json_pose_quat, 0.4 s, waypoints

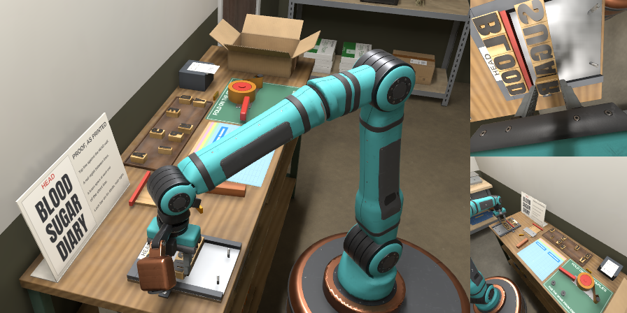R 661 212 59, 0 0 -100, -92 40 0, 44. Camera 662 1046 942, -13 -81 -57, -99 14 2
{"arm": {"position": [0.661, 0.212, 0.059], "rotation": [0.000, 0.548, -0.836, 0.000], "gripper": 0.044}}

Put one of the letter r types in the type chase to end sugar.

{"arm": {"position": [0.659, 0.209, 0.050], "gripper": 0.033}}
